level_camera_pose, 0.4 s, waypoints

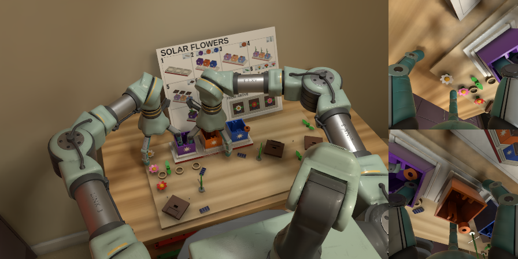R 31 805 706, 0 100 0, 95 0 30, 125, tips 0 -73 146, 60 34 147, -60 35 147. L -144 806 694, 0 100 -1, 100 0 9, 125, tips 0 73 146, 60 -34 147, -60 -34 147. Base. Camera 847, -2 73 69, 100 3 0
R508701427500600500595500530125t500500500i500500500m500500500 L464701423500600499600500509125t500500500i500500500m500500500 B500500500

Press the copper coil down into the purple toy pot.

R508701426501600500595499531124t500501500m500500499 L464701424500600500600500510125t500499500
